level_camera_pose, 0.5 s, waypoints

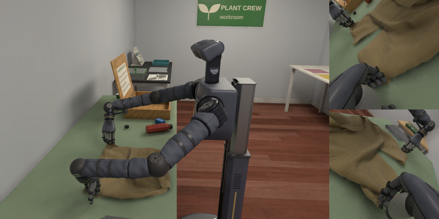R -312 736 1468, 1 100 -5, 14 -5 -99, 0, tips 15 47 121, 22 56 125, 4 54 124, -13 51 121, -28 52 109. L -306 768 984, -1 100 -9, -7 -9 -99, 49, tips 15 -14 125, 21 -78 125, 4 -79 125, -12 -80 121, -27 -82 110. Base. Camera 1588, 1 33 94, 100 -2 0
R422684617501600495514495401000t500500500i500500500m500500500r500500500l500500500 L424692496499600491493491401049t500500500i500500500m500500500r500500500l500500500 B500500500

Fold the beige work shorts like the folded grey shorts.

R422684617502600495515495401000t502514493i498486494m500495498 L424693495499599489493489401048i499501501
